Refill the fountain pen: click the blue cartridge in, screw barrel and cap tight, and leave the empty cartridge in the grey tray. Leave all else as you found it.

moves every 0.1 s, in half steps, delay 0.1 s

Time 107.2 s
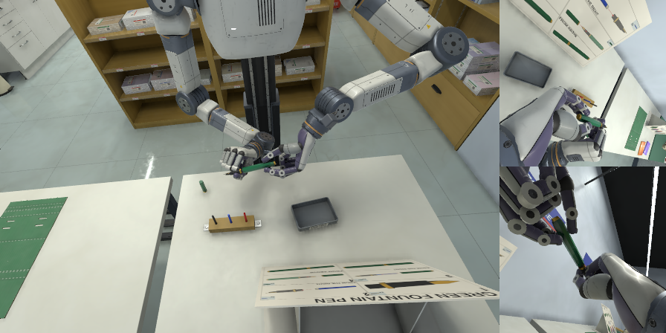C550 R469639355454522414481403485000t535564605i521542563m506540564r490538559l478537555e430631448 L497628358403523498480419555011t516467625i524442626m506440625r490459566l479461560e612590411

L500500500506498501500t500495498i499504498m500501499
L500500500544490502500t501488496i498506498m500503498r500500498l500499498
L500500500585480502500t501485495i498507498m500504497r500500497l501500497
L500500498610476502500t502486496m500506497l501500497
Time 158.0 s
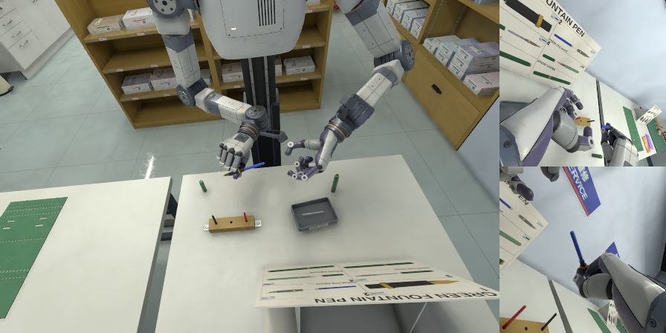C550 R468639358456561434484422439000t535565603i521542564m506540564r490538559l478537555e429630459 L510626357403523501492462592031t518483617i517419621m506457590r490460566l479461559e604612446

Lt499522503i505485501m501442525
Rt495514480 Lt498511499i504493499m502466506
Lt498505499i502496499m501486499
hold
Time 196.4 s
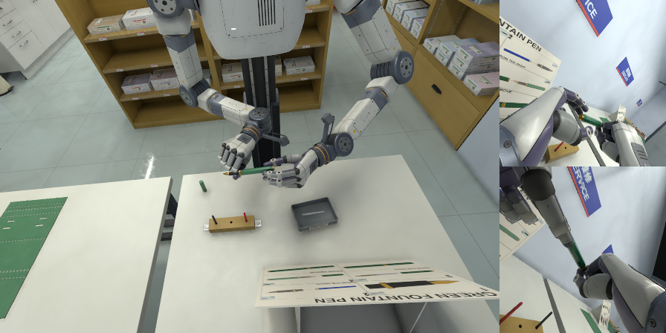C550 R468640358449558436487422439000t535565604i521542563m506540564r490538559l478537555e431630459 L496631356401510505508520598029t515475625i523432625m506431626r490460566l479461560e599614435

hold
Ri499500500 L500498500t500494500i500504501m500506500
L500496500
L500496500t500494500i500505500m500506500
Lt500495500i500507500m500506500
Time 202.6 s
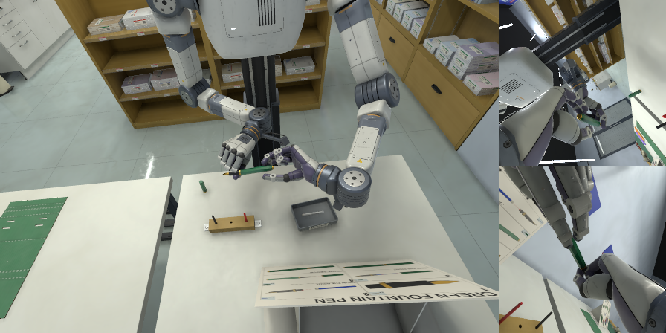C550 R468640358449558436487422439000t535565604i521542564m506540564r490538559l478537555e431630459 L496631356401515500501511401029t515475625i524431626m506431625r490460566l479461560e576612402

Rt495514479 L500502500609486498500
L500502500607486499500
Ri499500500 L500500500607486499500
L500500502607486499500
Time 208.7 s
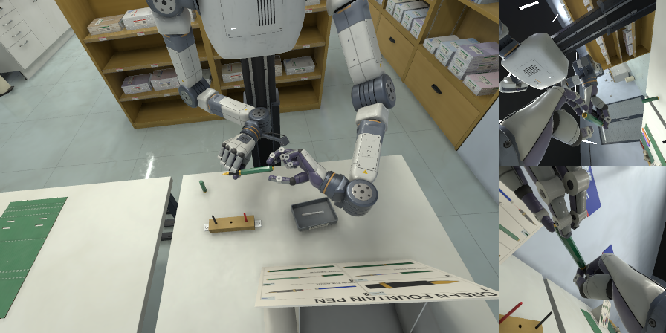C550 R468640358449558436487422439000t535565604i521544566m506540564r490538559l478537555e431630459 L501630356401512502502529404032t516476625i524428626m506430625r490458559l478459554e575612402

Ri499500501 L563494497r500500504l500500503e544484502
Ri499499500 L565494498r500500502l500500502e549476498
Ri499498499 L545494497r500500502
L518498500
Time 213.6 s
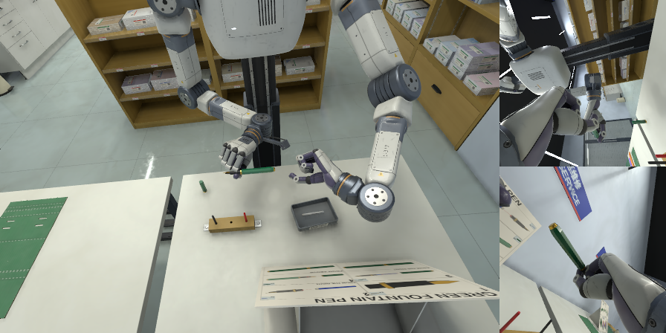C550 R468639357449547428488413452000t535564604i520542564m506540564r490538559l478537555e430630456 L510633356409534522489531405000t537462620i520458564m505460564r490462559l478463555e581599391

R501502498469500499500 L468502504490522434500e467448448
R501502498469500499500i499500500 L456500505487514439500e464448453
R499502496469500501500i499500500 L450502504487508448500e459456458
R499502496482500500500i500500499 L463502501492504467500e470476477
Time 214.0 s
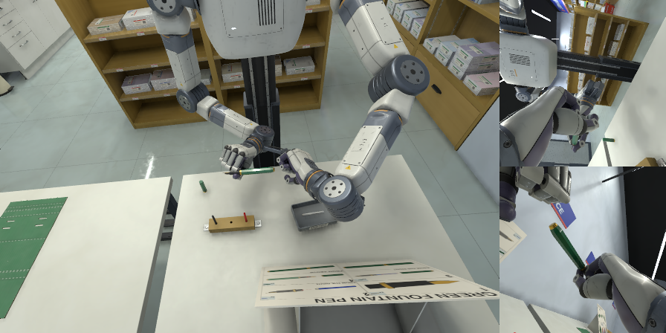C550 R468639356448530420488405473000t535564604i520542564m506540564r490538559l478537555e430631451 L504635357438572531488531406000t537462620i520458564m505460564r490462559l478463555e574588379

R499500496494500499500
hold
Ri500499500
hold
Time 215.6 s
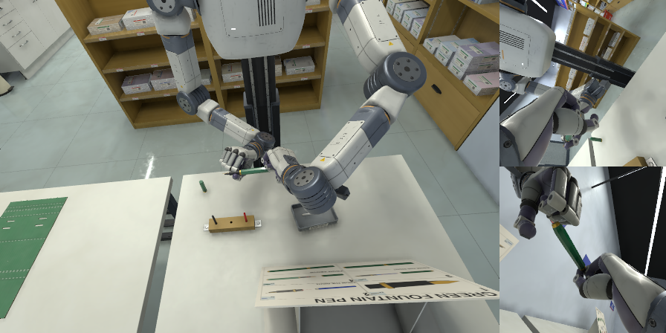C550 R468639355448523418488403481000t535565604i521542564m506540564r490538559l478537555e431631448 L498635357450582529494529405000t537462620i520458564m505460564r490462559l478463555e570585376

L465502500
Ri498499500 L467502500
L475502500
L487500499
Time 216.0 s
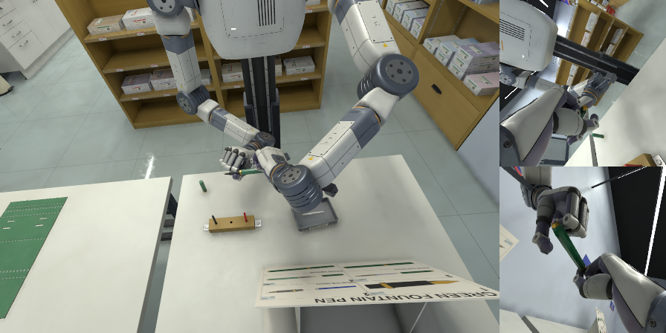C550 R468639356448523418488403481000t535564604i521542563m506540564r490538559l478537555e431631448 L491635358451582528495529405000t537462620i520458564m505460564r490462559l478463555e566585375

hold
Rt494517477i500500499
hold
hold
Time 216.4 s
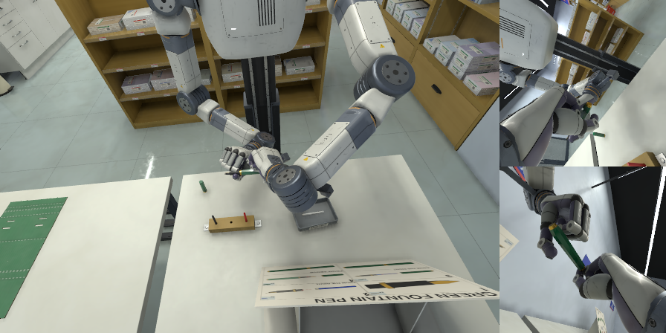C550 R468639356448522418488403481000t535564604i520542564m506540564r490538559l478537555e431631448 L490635358451582528495529405000t537462620i520458564m505460564r490462559l478463555e564585375

hold
L502500500
Ri499500500
hold
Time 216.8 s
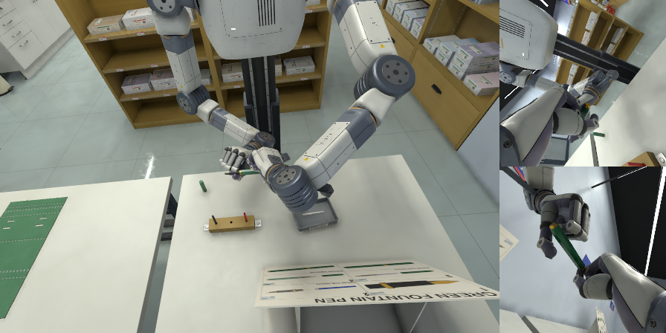C550 R468639356448523418488403481000t535564604i521542563m506540564r490538559l478537555e431631448 L490635358450582528496529404000t537462620i520458564m505460564r490462559l478463555e564585375

hold
Lt498476485r500500499
hold
Lt498480486
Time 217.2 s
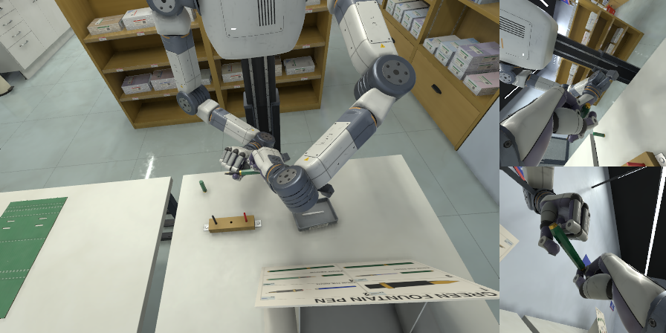C550 R468639356448522418488403481000t535564604i520542563m506540564r490538559l478537555e431631448 L490635358450582528495529404000t536449614i520458564m505460564r490463559l478463555e564585375

Lt499490492
Lt498491492
hold
Lt497488490i500501500
Lt497487489
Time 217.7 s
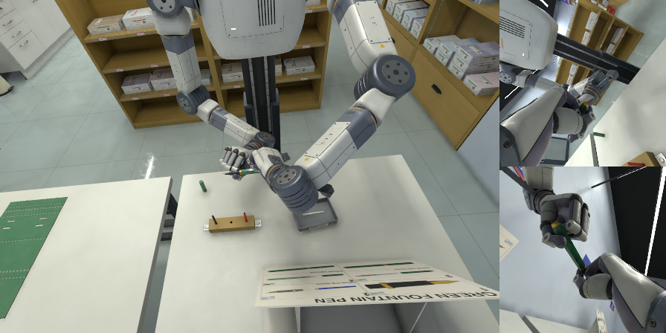C550 R468639356448523417488403481000t535564604i520542563m506540564r490538559l478537555e431631448 L490635358450582528495529405000t536445610i520457563m505460564r490463559l478463555e564585375

Ri500500501 Lt497485488
Lt497484486
Lt496483485
Lt496485486i500502501
Ri499500500 Lt496484485
Rt495516478 Lt496483483
Lt495482482
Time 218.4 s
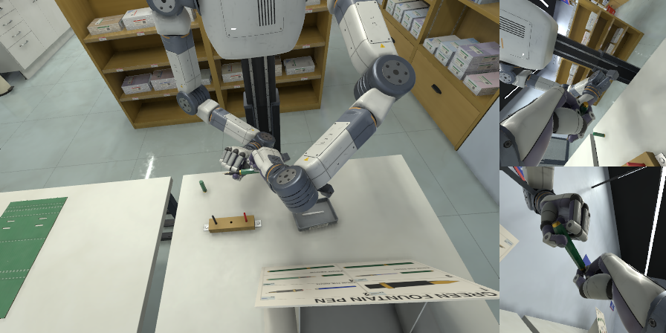C550 R468639356448522418488403481000t535564604i521542563m506540564r490538559l478537555e431631448 L490635358450582528495529405000t536444609i521458563m505460564r490463559l478463555e564585375

Lt495481481
Lt495481479
R500500502504500501500 L502500500492500500500t495480479i499501500
R500500502511500502500 L500500502479500499500t495479478
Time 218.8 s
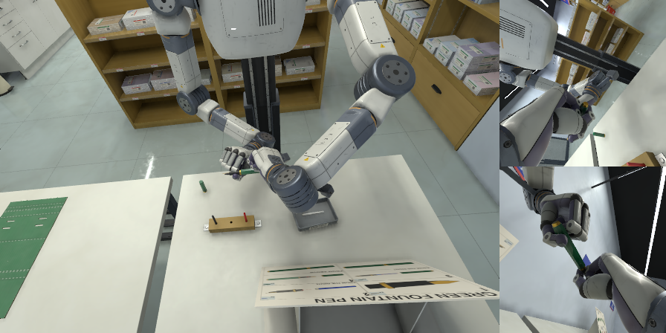C550 R468639356448522418488403481000t535564604i521542563m506540564r490538559l478537555e431631448 L490635358450582528495529405000t536443608i521458563m505460564r490463559l478463555e564585375

R501500504515500501500i499501501 L500498502469502499500t495479477
R501500504516500500500 L500498502465502500500t494478476i499502501
R499498504516498500500 L500498500465502500500t494477475
R499498502516498500500i500501502 L500498500465502500500
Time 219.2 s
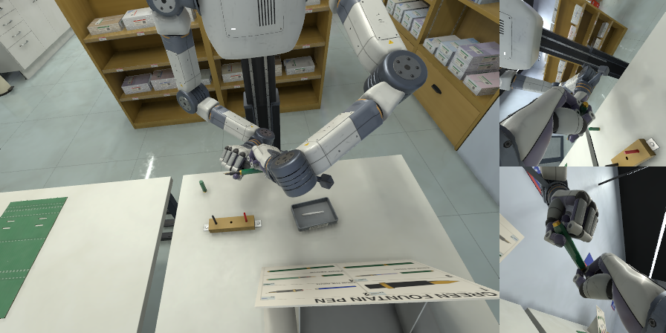C550 R468639356448529420489405472000t535565604i520541562m506540564r490538559l478537555e430631451 L490635357451586512495511401000t536443608i521458562m505460564r490463559l478463555e571583376

R499500502516500500500i500501503 L500498500465502500500
R500500502516500500500i500501503 L500500500465502498500
R500498502516498500500 L502498501465500498500t493477473
R501498504516498500500 L500498502465502500500t493477475i500502503
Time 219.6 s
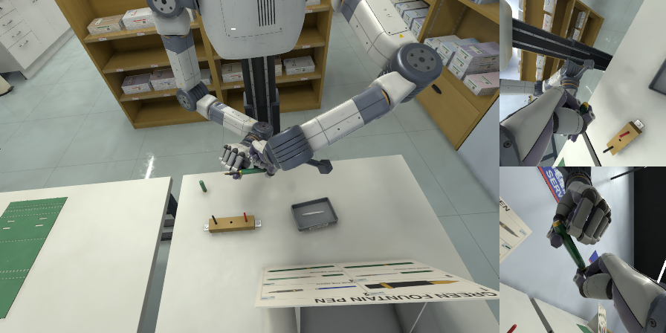C550 R468640357448539424489409461000t536565604i521541562m506540564r490538559l478537555e430631454 L490635357451587491493486401000t537443608i520458561m505460564r490463559l478463555e577581376

R499498504516498500500i500502504 L500500502465502500500
R499498502516498498500 L500500500465502500500t493478474i500500506
R500498500512500499500i499502504 L500498500473502500500t493478474i500499507
Li500499507
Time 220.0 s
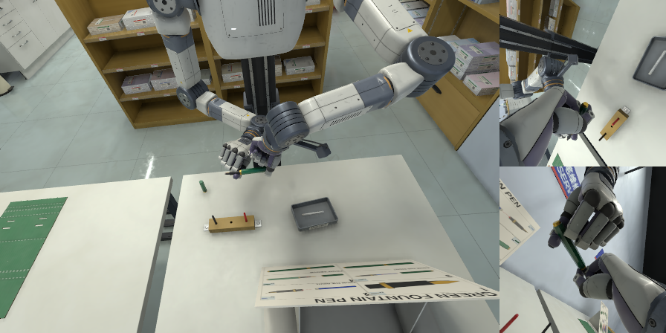C550 R468639357449547428490414450000t536566604i521541562m506540564r490538559l478537555e429630456 L490635356451582469492461408000t537442608i520460559m505460564r490463559l478463555e583578378

R500500500t494514479 Lt492478474i500499508
R500500500502498500500i500503505 Li500498508
L500500500498500500500
Lt492478473i501498508
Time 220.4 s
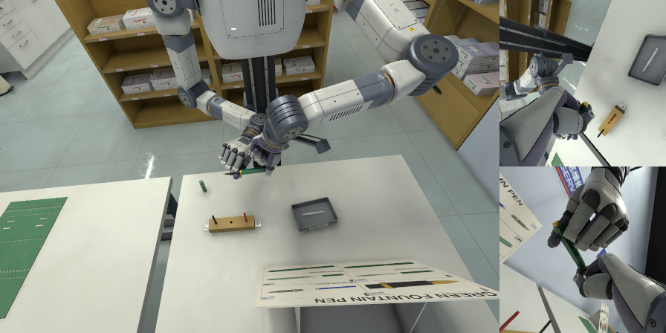C550 R468639357449549430489415448000t536566604i520541562m506540564r490538559l478537555e430630457 L490635356451580465492456410000t536441608i520460560m505460564r490463559l478463555e583578378

Li501498509
Rt493514480i500503505 Li501497509
hold
Rt493513480i500503506 Li500497510
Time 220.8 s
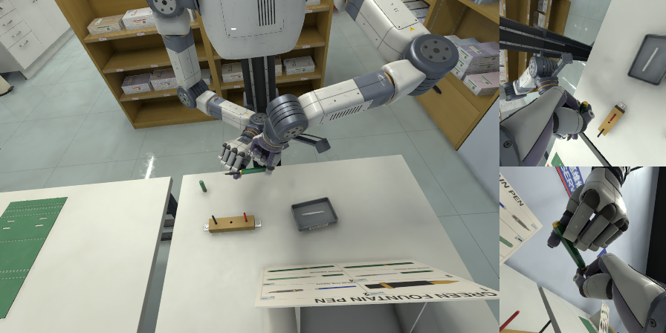C550 R468639358449550429490415448000t536566604i520542563m506540564r490538559l478537555e429630457 L490635356451580465492456411000t536441608i521460560m505460564r490463559l478463555e584578378

Lt491478473i499498509
R500500502 Li499498510
hold
hold
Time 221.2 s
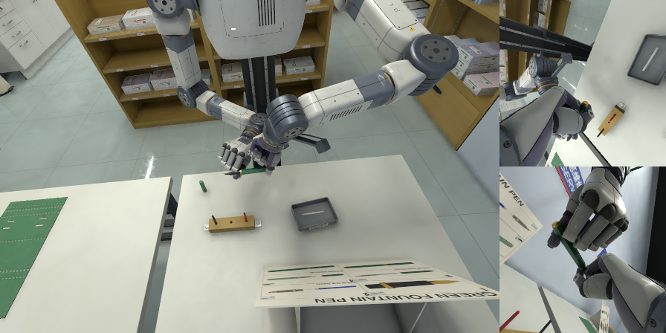C550 R468639358449550429490415448000t535566604i520542563m506540564r490538559l478537555e429630457 L490635356451580465492456411000t536441608i520459560m505460564r490463559l478463555e584578378

Rt498500500i500500501 Li501498511
Rt501486510
Rt501486510 Li500498512
Rt502485509 Li500497512
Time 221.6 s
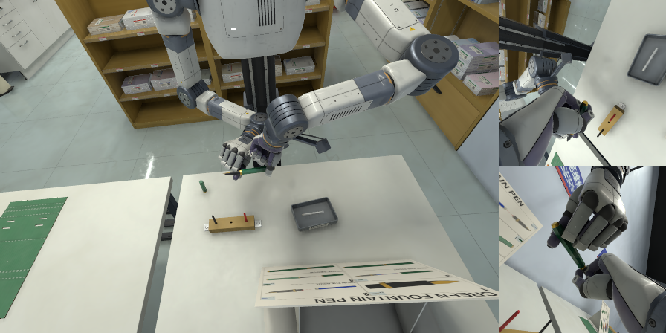C550 R468639358449550429490415448000t536559609i521542564m506540564r490538559l478537555e429630457 L490635356451580465492456411000t536441609i521458561m505460564r490463559l478463555e584578378

Rt501486507i500500499
R500500498500502500500t501489505 Lt491477472i500498511
Rt500490503 Li500499508
hold
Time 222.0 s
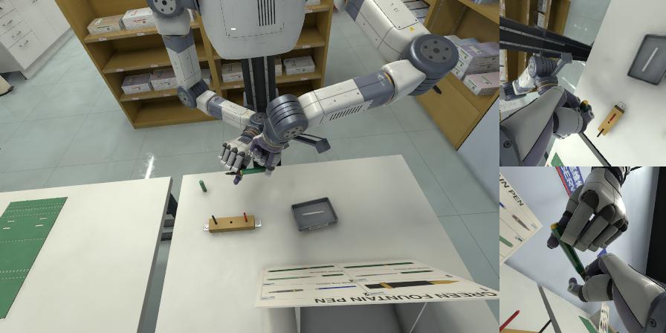C550 R468639358449550430489415448000t537543618i521542563m506540564r490538559l478537555e430630457 L490635356451580465492455411000t536442609i521456567m505460564r490463559l478463555e584578378

Li500500507
Rt500499500i500500501
Li499501506
Li499501505
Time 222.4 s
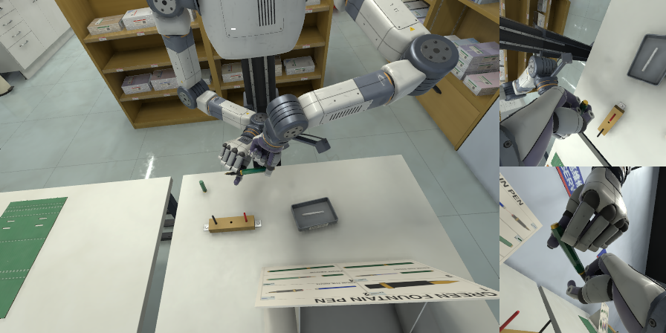C550 R468639358449550430489415448000t537538619i521542564m506540564r490538559l478537555e430630457 L490635356451580465492455411000t536442609i521456567m505460564r490463559l478463555e584578378

R498500500 Li499502505
R488500503 Li499502504
R476500504
R464500503 Lt492477472i500502504
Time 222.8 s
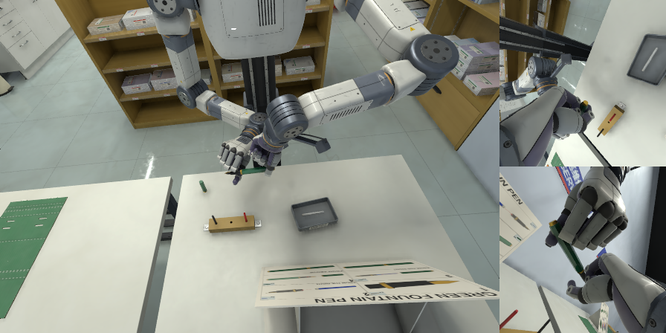C550 R466639358449550430489415448000t537538619i521542564m506540564r490538559l478537555e429630457 L490635356451580465492455411000t536442609i520456566m505460564r490463559l478463555e584578378

R457500500 Li500503503
R454502499
R454502499 Lt492477473i499503503
R455502501 Lt492477473i499503502
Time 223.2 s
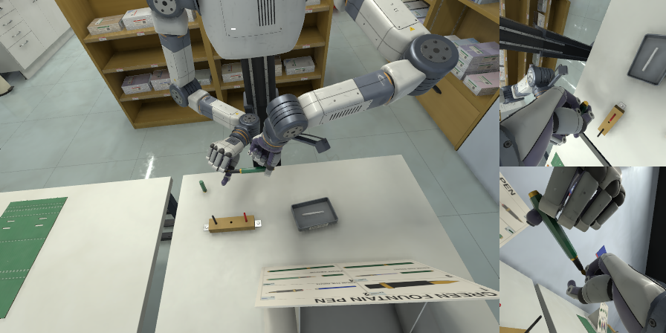C550 R457640358449550430489415448000t537538619i521542564m506540564r490538559l478537555e422629459 L490635356451580465492455411000t535442609i521457565m505460564r490463559l478463555e584578378

R459502500t500501500 Lt493477473
R473500500t499502500 Lt494476471i499503501
R490500500 Li499503501
Lt495475470i499504500
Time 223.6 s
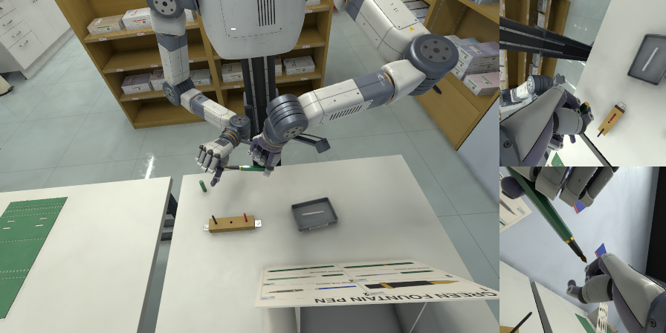C550 R451640358449550430489415448000t537540619i521542564m506540564r490538559l478537555e416627461 L490635356451580465492455411000t533443610i521458565m505460564r490463559l478463555e584578378

Rt500501500 Lt495475471
Li499504499
Lt496475471i499503499
Ri500499501
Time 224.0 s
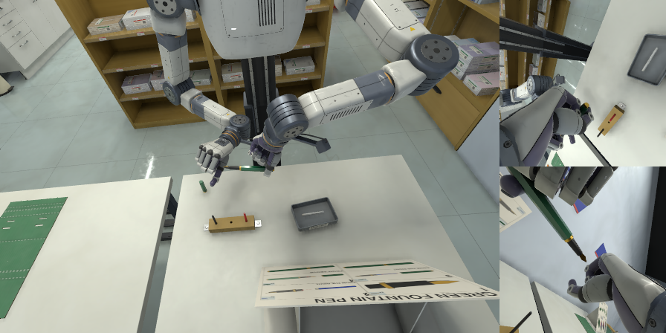C550 R451640358449550430489415448000t536541619i521542564m506540564r490538559l478537555e416627461 L490635356451580465492455411000t533444610i520459564m505460564r490463559l478463555e584578378

Rt498494503i499495515m500499506
Rt493480507i500503543m499503529r500500502 Li499503498
Rt486462507i502535558m500530554r500501503l501500501
Rt485460503i503560544m501554552r500502506l501500502 Li500502498
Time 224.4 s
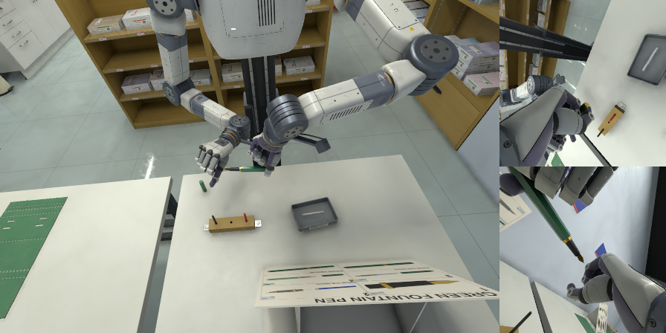C550 R450640358449550430489415448000t532528624i520538596m505539583r490538560l478537555e416627461 L490635356451580465492455411000t534444609i520459564m505460564r490463559l478463555e584578378

Rt488468498i503553517m501561530l501501504
Rt492483497i502531499 Lt496475471
Rt495491497i501514496m500519499r500500502 Li499502498
Rr500500501
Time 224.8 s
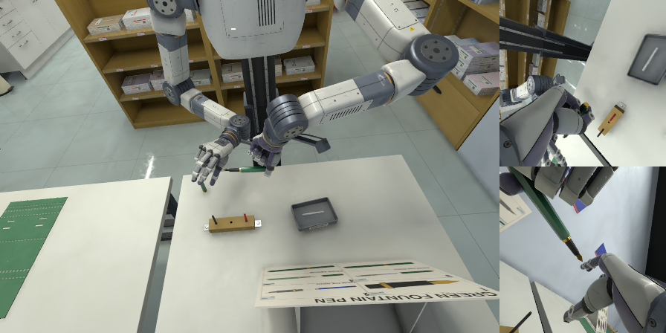C550 R450640358449550430489415448094t517491624i523598627m506602626r490540565l479538558e416627461 L490635356451580465492455411000t535443609i521459564m505460564r490463559l478463555e584578378

Rm500503500l500501501
Lt494476472
hold
Lt493476472
hold
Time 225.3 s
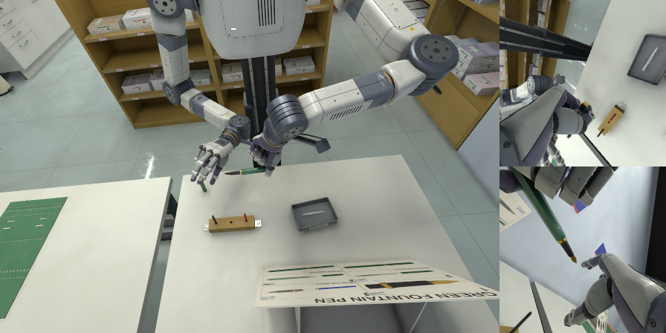C550 R450640358449550430489415448096t515488623i524602626m506607626r490540566l478539560e416627461 L490635356451580465492455411000t536443608i521458563m505460564r490463559l478463555e584578378

R498500500502498500500t500506502i500499500m500496500
R478504510520480497500t500518502i500491500m500488500 L510500500505500503500
R452508522540456496500 L525500500510498508500
R445508536554442495500i500494499m500489500e331410525 L531502501515496511500
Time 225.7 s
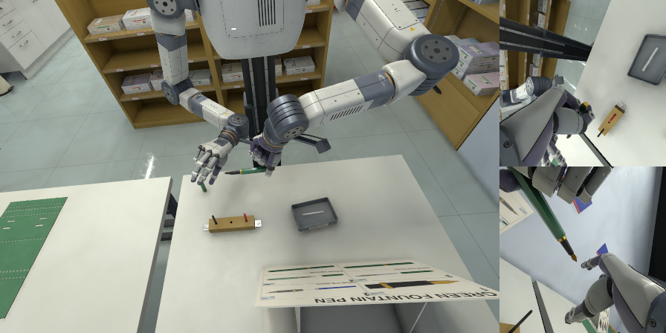C550 R449640359453554430491418443090t515495624i524598627m506602626r490540566l478539560e412626462 L491635356450580466492456410000t536443608i521458563m505460564r490463559l478463555e584578378

R455510542559442496500t500509500i500493499m500489500e332392495 L529502501517498512500
R465516543563444495500t500511500i500490500m500489500e345378465 L530502497519498512500
R474526543566448494500t500511500i500490500m500488500e364370440 L532504496520496514500i498503499
R478536544568458494500t500509500i500489500m500488500e393376425 L532504496520496514500
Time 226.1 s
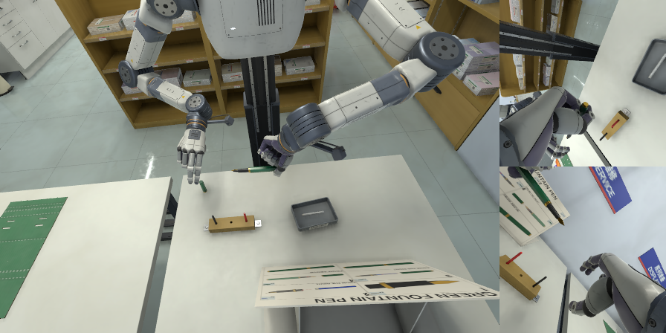C550 R440644367481582445519448417061t515511625i524586626m506587626r490540566l478539560e377604463 L497635356444579474497467406000t536443608i521458563m505460564r490463559l478463555e591580383

R478544546570466491500t500508500i500489500m500488500e420384417 L533502498517498512500t493476471
R480562544563476489500t500499499i500499499m500499499e455422433 L531500501515498511500i499503499
R482586535549488490500t500506499i500497499m500496499r500501499l501500499e484472461 L531502501515498511500
R490576525531496492500t500503500i500495500m500496500r500501500l501500500e502504481 L523502501510498508500
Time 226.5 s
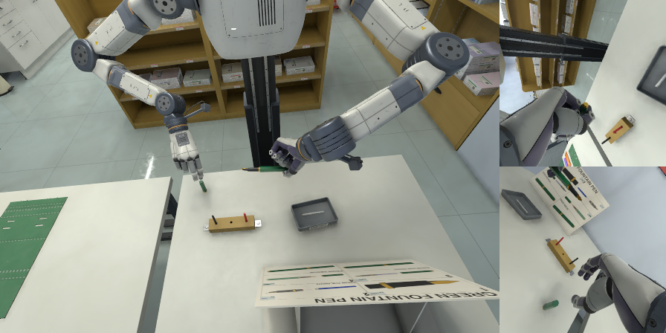C550 R437654378496599486541488409039t515520625i524575626m506574626r490540566l478539560e360582448 L503635356438576483502479402000t536443608i520458563m505460564r490463559l478463555e595582387

R497538511516500496500t500505500i500495500m500496500e502506493 L512502499i500503499
Rt501510498i499493499m500494499r500500497l500500498
R500500500500500500500t500503500i500499500m500498500r500500501l499500500 Li500502500
Rt500507499i500497500m500496499r500500499l500500499
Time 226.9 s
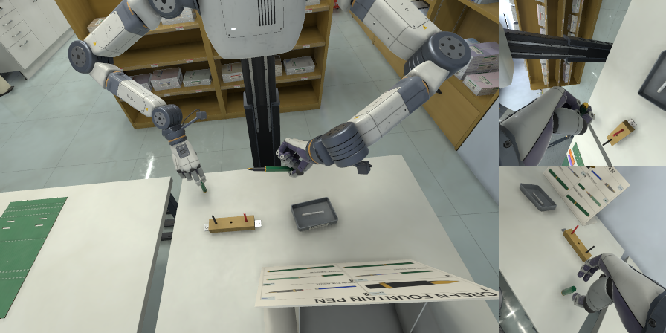C550 R435664382500600500542500409029t515526624i523570625m506570625r490540565l479539559e361583445 L506635356435575486503484401000t536443608i521459562m505460564r490463559l478463555e597582389

Rt499495501i501501501m500502501r500500502l500500501
R498512500l501500501
R499530502
R499540502i500501500
